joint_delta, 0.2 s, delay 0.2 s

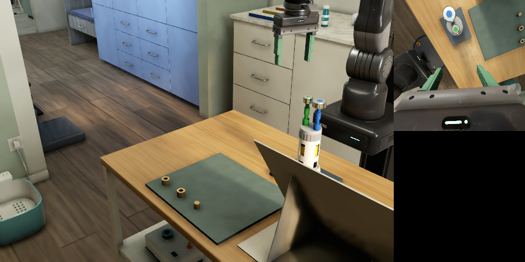R joints -11 12 87 0 81 -60, 458 8 330, 0 0 -100, 94 -34 0, 80. Torso joints 449. Base. Camera 1340 752 680, -53 -72 -45, -80 60 -3

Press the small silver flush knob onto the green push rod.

done
